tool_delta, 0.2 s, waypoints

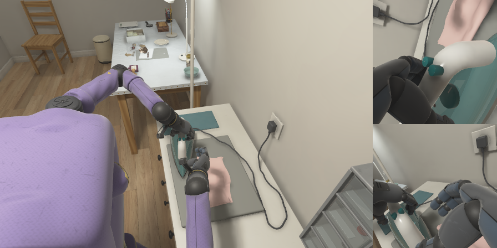R 13 666 570, -50 50 71, 81 -1 58, 54, tips 17 6 106, 26 75 106, 7 75 106. L -31 705 724, -17 89 42, -98 -18 0, 53, tips 17 -6 106, 26 -74 107, 7 -74 107. Camera 1652, -1 66 75, 100 1 0

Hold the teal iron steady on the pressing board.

R500501503500500500501t500500500i500500500m500500500 L500500500500502499499t500500500
